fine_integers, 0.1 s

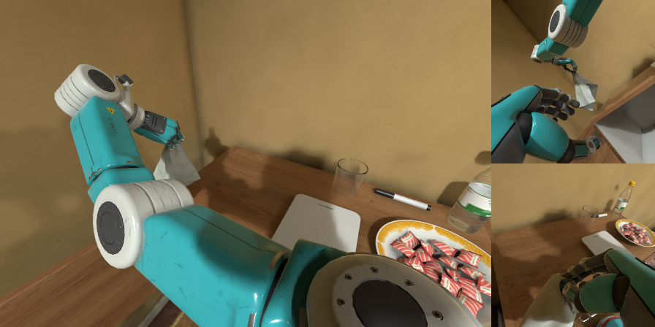R 428 -344 1025, 41 -47 -79, -84 -53 -12, 0, tips 9 31 79, 13 39 82, 3 40 82, -8 35 81, -18 36 72. L 290 -8 860, 8 -82 -56, -26 52 -81, 34, tips 10 -9 82, 14 -53 83, 2 -53 83, -8 -54 80, -18 -55 72. Head -60 33. Camera 92 -77 1223, 42 -73 -55, -87 -50 0
42842,-34386,102539,24086,-13995,9141,0,942,3060,7946,1283,3854,8229,275,3959,8182,-799,3510,8068,-1835,3569,7213,29011,-813,86003,4268,-26964,14481,3430,959,-887,8190,1398,-5330,8256,239,-5283,8282,-827,-5373,8031,-1834,-5495,7227,-10465,5762

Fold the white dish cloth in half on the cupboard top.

42844,-34382,102543,24086,-13993,9141,0,1193,4003,7492,1313,2959,7883,330,3760,8058,-801,3589,8068,-1831,3567,7213,29024,-800,85999,4272,-26974,14462,3463,965,-879,8191,1395,-5289,8257,238,-5305,8281,-825,-5332,8033,-1831,-5481,7226,-10463,5769
